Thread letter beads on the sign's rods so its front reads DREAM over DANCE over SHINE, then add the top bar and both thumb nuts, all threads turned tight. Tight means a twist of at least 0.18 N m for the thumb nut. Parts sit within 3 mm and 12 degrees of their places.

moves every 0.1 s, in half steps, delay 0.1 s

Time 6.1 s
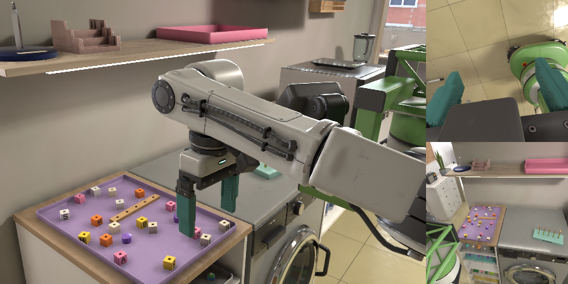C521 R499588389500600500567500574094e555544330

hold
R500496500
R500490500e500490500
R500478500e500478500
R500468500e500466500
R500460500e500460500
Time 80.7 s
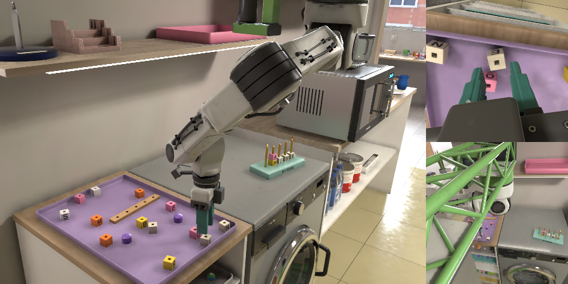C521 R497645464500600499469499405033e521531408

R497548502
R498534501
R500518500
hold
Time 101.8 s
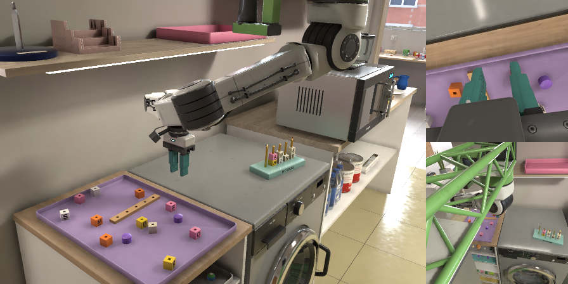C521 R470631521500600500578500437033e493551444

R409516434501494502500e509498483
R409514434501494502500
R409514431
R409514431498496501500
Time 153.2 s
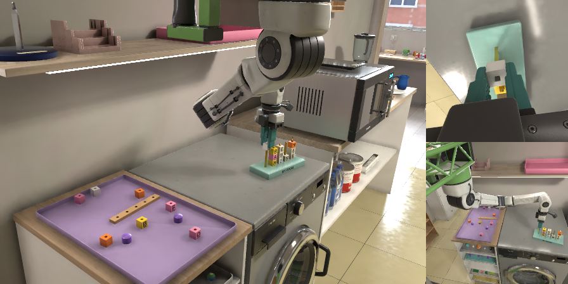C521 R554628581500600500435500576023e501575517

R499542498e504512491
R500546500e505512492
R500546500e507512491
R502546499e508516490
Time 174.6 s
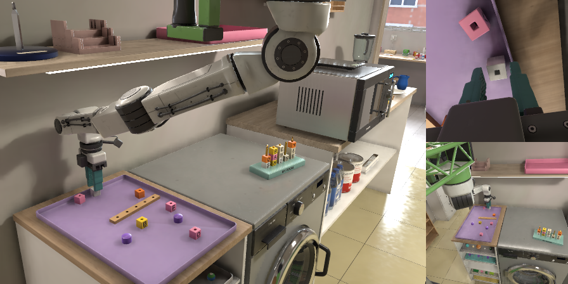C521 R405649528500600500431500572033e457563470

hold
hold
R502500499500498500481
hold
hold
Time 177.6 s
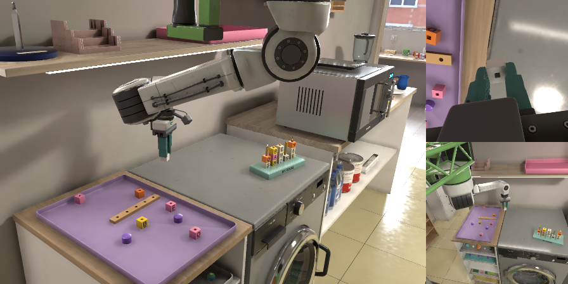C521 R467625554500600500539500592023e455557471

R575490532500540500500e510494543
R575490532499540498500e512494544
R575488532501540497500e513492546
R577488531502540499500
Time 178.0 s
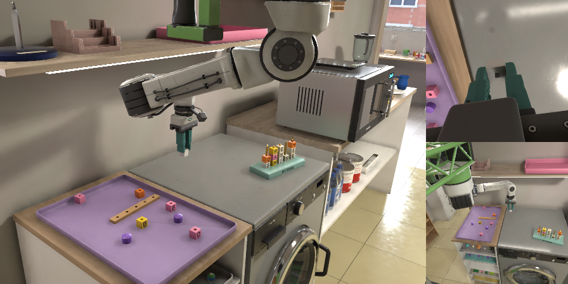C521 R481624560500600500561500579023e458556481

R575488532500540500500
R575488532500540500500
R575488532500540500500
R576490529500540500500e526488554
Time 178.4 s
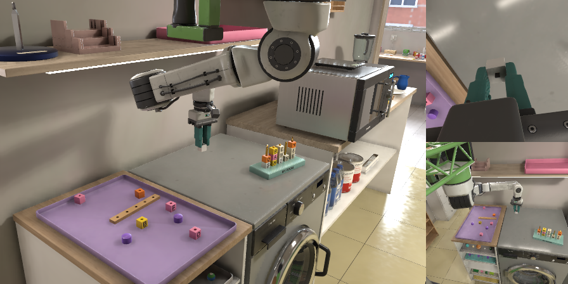C521 R497621566500600500582500558023e462555492

R577490531500540500500
R575488532502540499500
R575488532502540499500
R574488530500540500500
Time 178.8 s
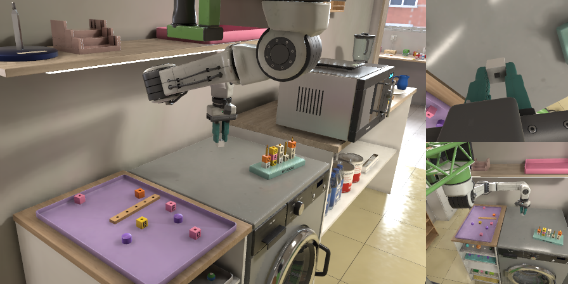C521 R513619573500600500595500531023e469553503

R575488532500540500500e541484557
R575490532500540500500
R575490532500540500500
R577490531502540499500
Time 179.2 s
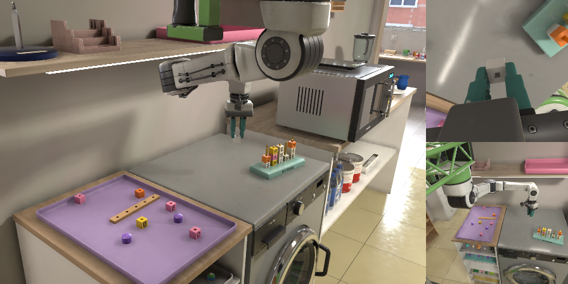C521 R529617580500600500600500502023e478550515

R575490532502540499500
R574494530500540500500e558488549
R577496531500540500500e561486547
R577498531500538500500e564490543
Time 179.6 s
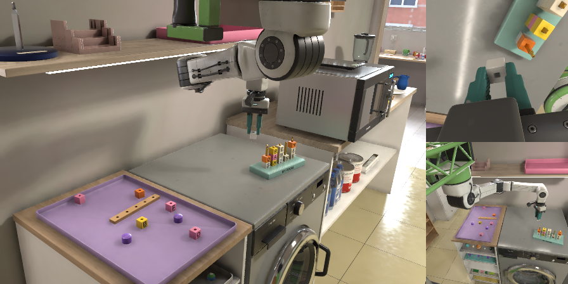C521 R547616587500600500595500469023e490548525

R575498532502538499500e567494541
R575498532502540499500e567492537
R575498532502540499500
R576500529501540502500
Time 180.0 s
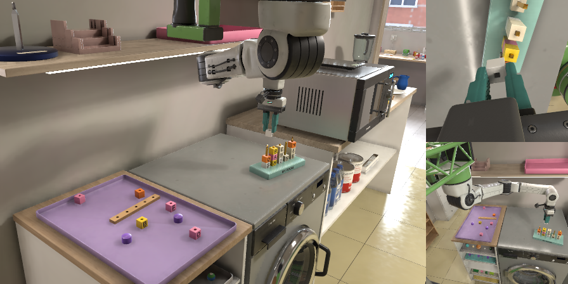C521 R562616594500600500582500443023e505546533

R573500528501538502500
R568498527502536499500
R551498523502528499500
R534500514500518500500
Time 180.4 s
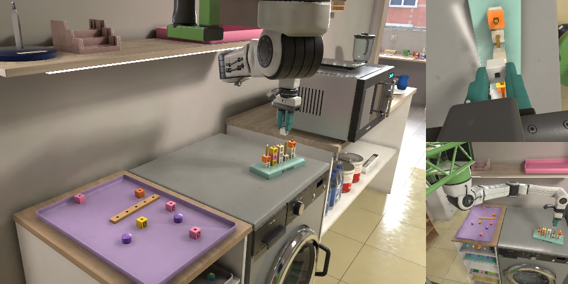C521 R574616599500600500568500427023e520546538

R519500508500508500500
hold
hold
hold
hold
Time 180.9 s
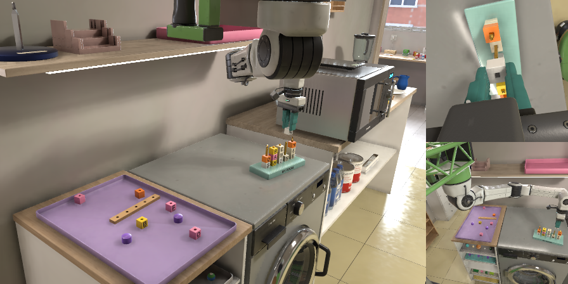C521 R577616600500600500565500424023e522546538

R496510498
R493522497
R493530497
R496530498
R497528499
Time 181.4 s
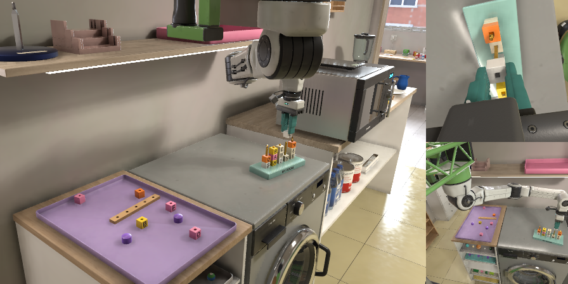C521 R576620599500600500565500424023e522549538

R500526500
R500526500e507504500
R500526500e511506503
R500530500
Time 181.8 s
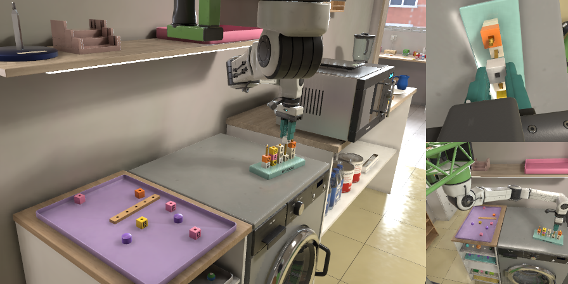C521 R575626599500600500565500424023e524550537

R500536500
R500538500
R500538500
R502530499
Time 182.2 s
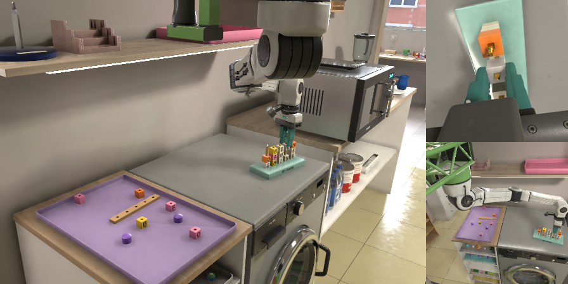C521 R575634599500600500565500424023e527555536

R502520499501500502510
R500508500
hold
hold
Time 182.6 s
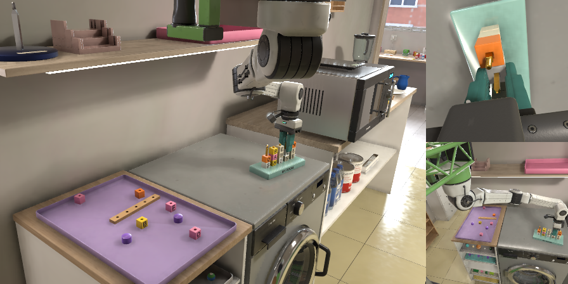C521 R575638599499600500565501424029e528556536

R500500500
hold
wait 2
R500482500
R500460500
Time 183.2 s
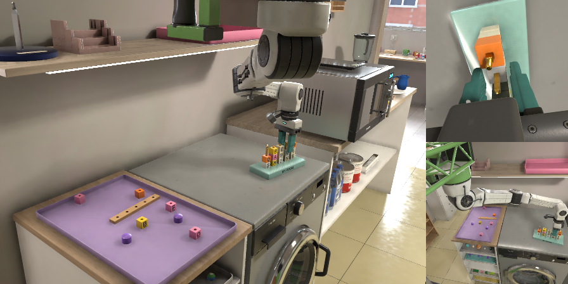C521 R575638599499600500565500424033e527556536

R497432499
R495418496500496500500e467458508
R478430487500484500500e453462503
R461456477497470499500
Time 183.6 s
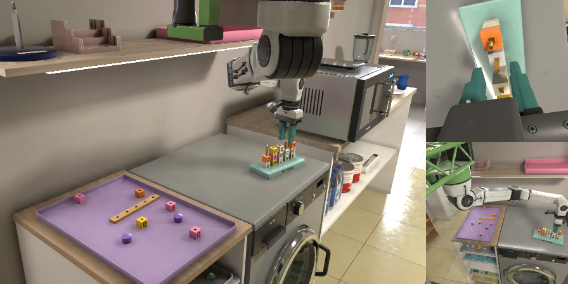C521 R575623599500600501567501426033e520548537

R447480471497462499500
R445492470500460500500
R444500469500460500500
R444502469500460500500
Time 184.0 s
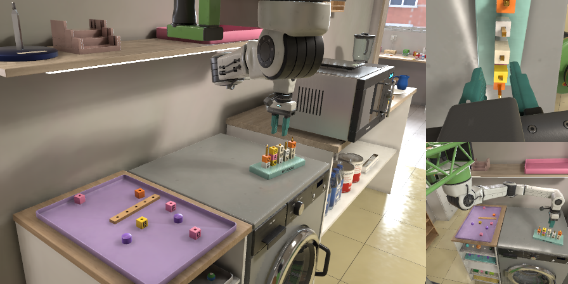C521 R564619593500600500585500447033e506549533

R444500469498462501500
R443500467498462501500e443502471
R442500470500462500500e444502469
R442502470500462500500e446506465
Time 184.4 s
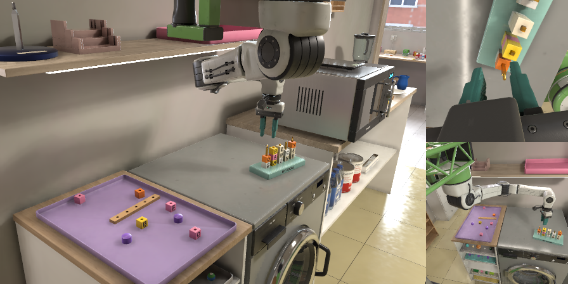C521 R552620586499600500596501473033e494550526

R444504469499460498500e450510463
R444504469499460498500
R444506469500462500500
R444508469498462501500
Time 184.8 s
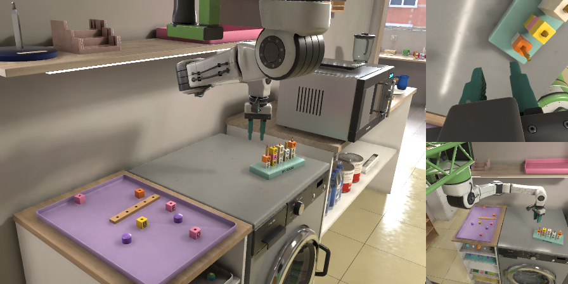C521 R539620580500600500600500502033e483553518

R442510470498462501500
R442510470500460500500e458508458
R444510469500460500500
R444510469500462500500
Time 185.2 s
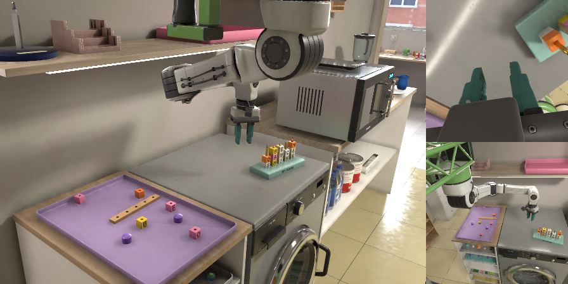C521 R527623573500600500595500530033e474555508

R444510469500462500500
R444510469498462501500
R444510469498462501500
R445512470500460500500e471506452
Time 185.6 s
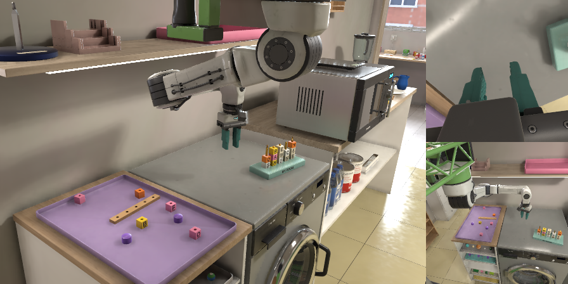C521 R515625567500600500583500555033e467558498

R444512469500460500500
R444510469500462500500
R444510469500462500500
R443510471500462500500
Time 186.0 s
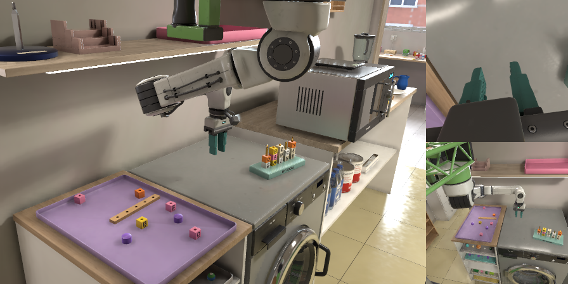C521 R503628560500600500564500577033e462560487

R443510471500460500500
R444510469500460500500
R444510469500462500500e486504453
R444510469500462500500
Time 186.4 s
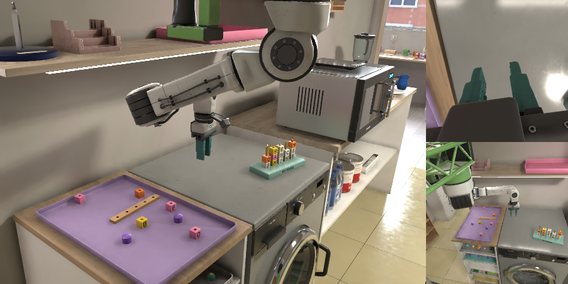C521 R491630554500600500539500592033e459563476

R444510469498462501500
R444510469498460501500
R443510471500460500500
R442510470500462500500e493506457
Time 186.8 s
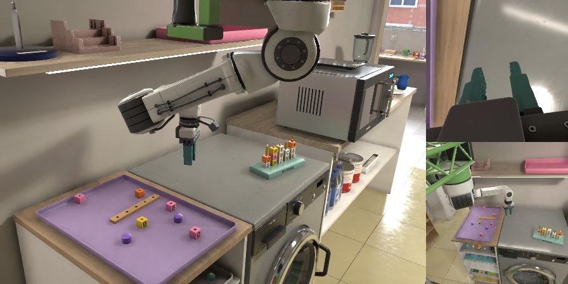C521 R479632547500600500511500599033e458565466

R444512469500462500500e494504459
R444512469500462500500
R444510469500462500500
R444510469500460500500
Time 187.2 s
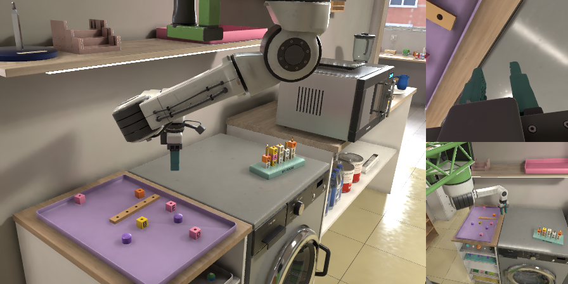C521 R467635541501600500483500599033e457567458

R444510469501460502500
R445510470501462502500
R445510470498462501500e501502474
R444510469498462501500e500500477
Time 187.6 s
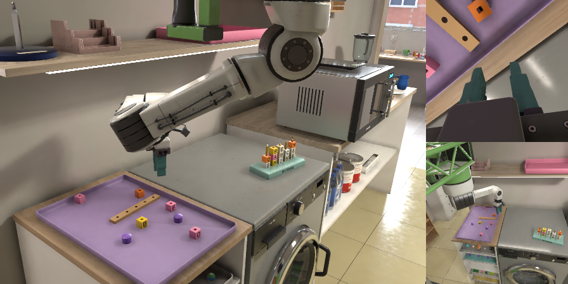C521 R455637534500600500456500590033e458569451

R445510470500462500500e500502477
R451510473500466500500
R462506479500474500500
R475504485500482500500
